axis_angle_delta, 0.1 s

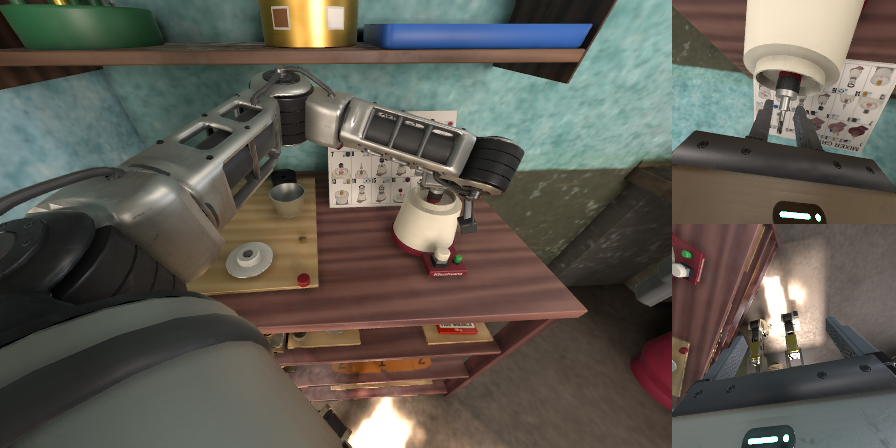R 377 -145 257, 0 0 -100, 0 -100 0, 110. L 579 169 179, 71 40 -57, -49 87 0, 30. Head 42 42. Camera 103 56 435, 56 50 -66, 66 -75 0

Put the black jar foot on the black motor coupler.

right position: 0.0 0.0 0.0; rotation: -0.05 -0.11 -0.99 0.1
left position: -0.1 0.0 2.7; rotation: -0.31 0.38 0.87 0.6
head: -0.1 0.0
